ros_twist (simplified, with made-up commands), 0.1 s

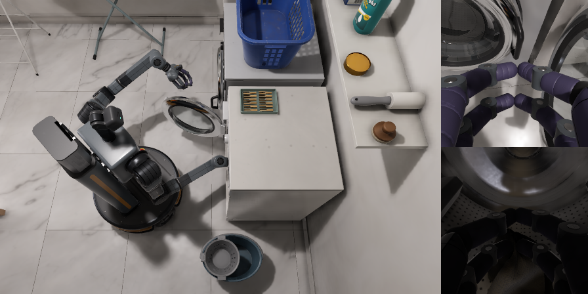R 651 -496 366, 70 -62 -35, -66 -75 0, 0, tips 22 -4 176, 22 9 177, -22 11 176, -22 -11 176. L 673 157 603, 38 -58 -73, -81 -59 5, 0, tips 22 12 173, 22 -6 172, -22 -8 173, -22 8 173. Camera -26 -811 2243, 29 28 -91, 71 -71 1

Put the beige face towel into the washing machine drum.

right_twist: {linear: {x: 0.008, y: -0.006, z: 0.016}, angular: {x: 0.00, y: 0.00, z: 0.00}}
right_gripper: {position: 0.000}
right_thumb: {thumb_x: 0.000, thumb_y: -0.150, thumb_z: 0.060}
right_index: {index_x: 0.000, index_y: 0.170, index_z: 0.090}
right_middle: {middle_x: 0.000, middle_y: 0.160, middle_z: 0.080}
right_ring: {ring_x: 0.000, ring_y: -0.150, ring_z: 0.080}
left_twist: {linear: {x: 0.000, y: 0.000, z: 0.000}, angular: {x: 0.00, y: 0.00, z: 0.00}}
left_gripper: {position: 0.015}
left_thumb: {thumb_x: 0.000, thumb_y: 0.000, thumb_z: 0.000}
left_index: {index_x: 0.000, index_y: 0.000, index_z: 0.000}
left_middle: {middle_x: 0.000, middle_y: 0.000, middle_z: 0.000}
left_ring: {ring_x: 0.000, ring_y: 0.000, ring_z: 0.000}
